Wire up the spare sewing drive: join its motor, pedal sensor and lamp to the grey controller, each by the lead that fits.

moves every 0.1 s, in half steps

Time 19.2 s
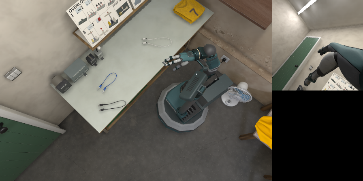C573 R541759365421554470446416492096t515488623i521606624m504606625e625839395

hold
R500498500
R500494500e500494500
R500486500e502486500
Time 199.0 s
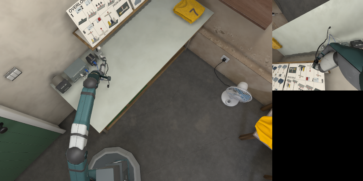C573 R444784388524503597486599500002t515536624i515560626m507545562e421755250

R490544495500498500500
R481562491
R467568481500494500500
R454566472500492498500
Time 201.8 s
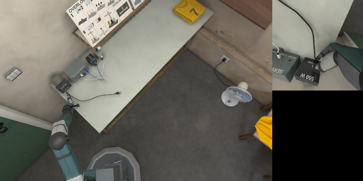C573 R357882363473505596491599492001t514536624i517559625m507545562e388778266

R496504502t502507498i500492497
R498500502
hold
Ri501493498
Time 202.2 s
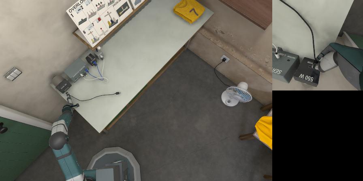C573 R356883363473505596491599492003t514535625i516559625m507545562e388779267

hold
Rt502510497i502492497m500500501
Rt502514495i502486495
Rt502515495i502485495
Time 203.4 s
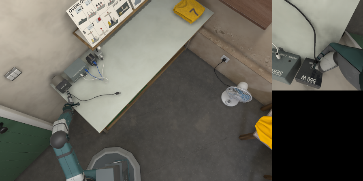C573 R357884367474504596490599493002t514535624i516559625m507545563e388782268

R500508520
R495504516
R493502512
R491500509
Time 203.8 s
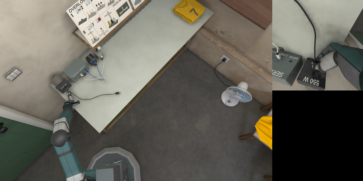C573 R356886371474504597490599494002t514535624i516559625m507545563e388785270

R491498509
R491498507
R492498505500498500500
R494498504
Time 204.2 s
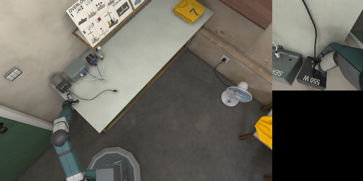C573 R355885372474504596490599493002t514535624i516559625m507545563e387786270

Rt503517494i503484493
R496498504t503520493i503480492
Rt503523491i504478490
Rt504527489i505475489
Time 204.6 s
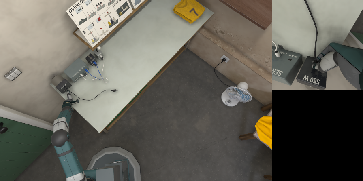C573 R355885372474504596490599493001t515536624i516558625m507545563e387786270

Rt504529487i505472487
Rt505532485i505470484
hold
R498498502
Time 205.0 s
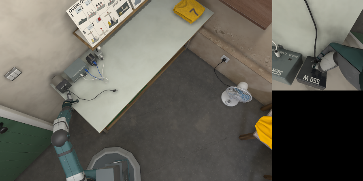C573 R354885372474504596490599493000t515536624i516558625m507545563e387786270

hold
R494498504
R492498505
R487498509
R485498513502498500500
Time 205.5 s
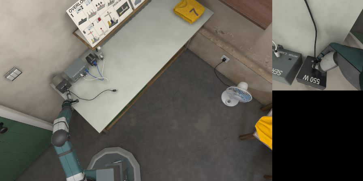C573 R354885373473504596490599493000t514536624i516558625m507545563e387786270

R483498513
R483496515
R483496515
R483498515
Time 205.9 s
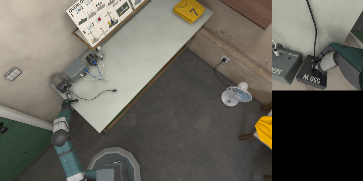C573 R353885374473504596490599493000t515536624i516558625m507545563e387787271

hold
R485498513
hold
hold
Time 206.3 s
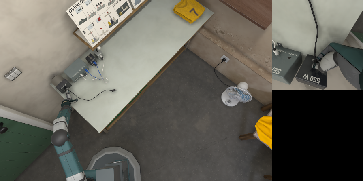C573 R352885374473504596490599493001t515536624i516558625m507545563e386788271

R494498504t503530486i505473487m500500499
R500500500t502523490i503480491
R502500498500500500500t502519493i503484494
R500500496t502516495i502487495
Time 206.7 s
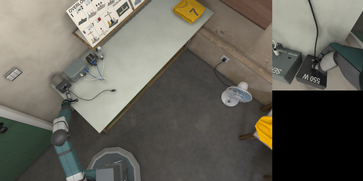C573 R353885374473503596490599494001t514535624i516558625m507545562e386787271

R502500494t502513496i502489496
Rt502512497i501490497
R504500496t502511497i501491497
Rt502510497i501492497
Rt502509497i501492497
Rt502508498i501493498
Rt502506498i501494498
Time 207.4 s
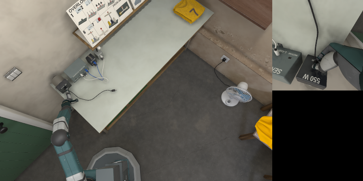C573 R353885374473503596490599494003t514535625i516560625m507545562e387787271

Rt501502500i501498500
R500502496t500499500i500501500
Rt500497500i499503500
R502500496t500496500i499504500
hold
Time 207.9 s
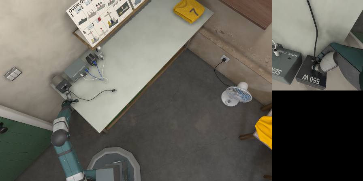C573 R353885373473503596490599494008t514531625i515563626m507545562e387787271

Rt500497500i500501500m500500501
Rt501499500m500499505
Rm500497506
Rm499500506
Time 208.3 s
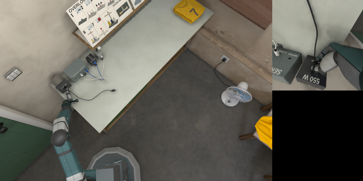C573 R353885373473503596490599494009t514530625i515564626m507543567e387787271

Rm499500503
R502498494m500500502
R503498486m500500502
R506494476m500500502
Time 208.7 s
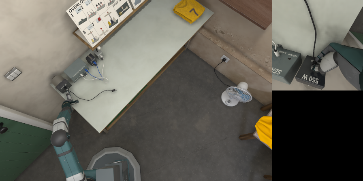C573 R354885371473503596490599494009t514530625i515564626m507543570e387786270

R511490465m500500502
R517480455498500500500m500500502
R524470450494500498500m500500502
R532458446490502497500m500500502
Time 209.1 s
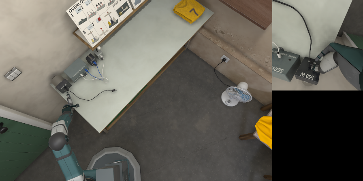C573 R358880361473506596491599491009t514530625i515564626m507543572e388777265

R538450449488506501500t501495500i500505500m500500502
R543450461487516509500m500501502
R548454478487526517500
R554462496486538527500
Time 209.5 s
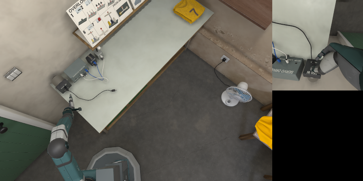C573 R368870354487514598479596483016t515525625i515568626m507544575e394764257

R559470511485546537500
R561476519487552541500
R562478525489556545500
R562476527491556545500
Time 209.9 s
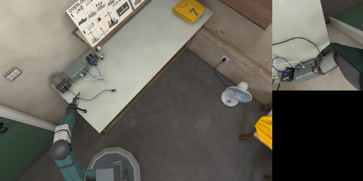C573 R383865358520525595444582491017t515525625i515569626m507544575e399760255

R562476527491556545500
R564476527491556545500
R566480527493556546500
R566488527495556546500
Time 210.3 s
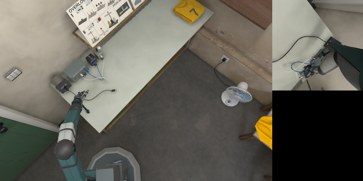C573 R398861363546542578420558516017t515525625i515569626m507544575e405760255

R566498529494558548500
R566512529496558548500
R566524527499556546500
R568530527499556546500
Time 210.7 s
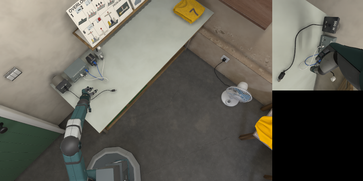C573 R413865368556563553419529551017t515525625i515569626m507544575e410763259

R568534527501556546500
R570536527502556546500
R570536527502556546500
R572536526502556546500
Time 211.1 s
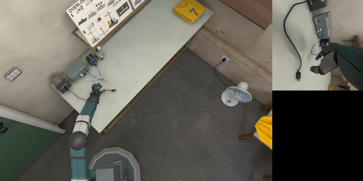C573 R428874373548582531443503582017t515525625i515569626m507544575e417771266

R572536526505554544500
R565532521507548541500
R555528516507542535500
R539520513506530525500
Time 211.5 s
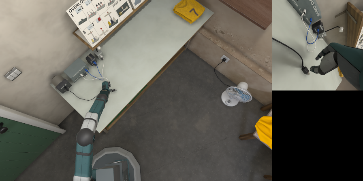C573 R441881377531593520476487596017t515525625i515569626m507544575e424779271

R525512508503518514500
R512506503502508506500
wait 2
R500500500500500500500
R500500498
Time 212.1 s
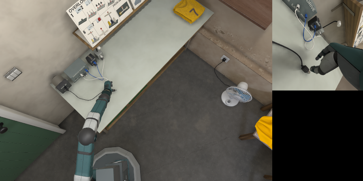C573 R443882378528594519482485597017t515525625i515569626m507544575e426781272

R502504494
R503510492
R503518488
R503526484
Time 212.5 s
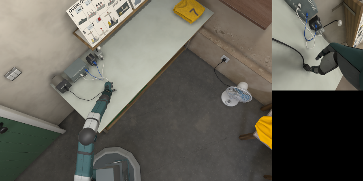C573 R443884376528594519483485597017t515525625i515569626m507544575e426781272

R503528486500500500500
R503528492
R500526496
R500520498
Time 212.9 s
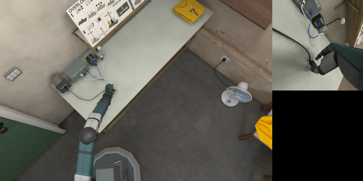C573 R443890374528594519483485597017t515525625i515569626m507544575e426784273

R500514500
R500510500t500508500i500495500
hold
Ri500494500
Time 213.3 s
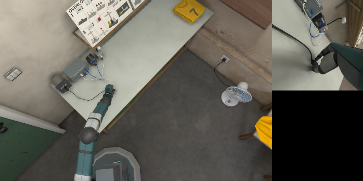C573 R443892374528594519483485597011t514529625i515565626m507544575e427785274

Rt501507500i500494500
Rt501506500i500494500
Rt502507500i501494500
Rt502503499i501497499
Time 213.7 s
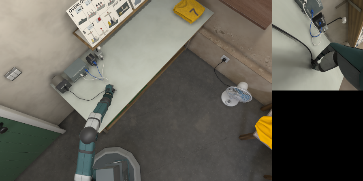C573 R444892374529594519483485597003t513534625i515560626m507544575e427785274

Rt502505498i501495498m500500498
Rm500500497
Rm500500497
Rm500500497
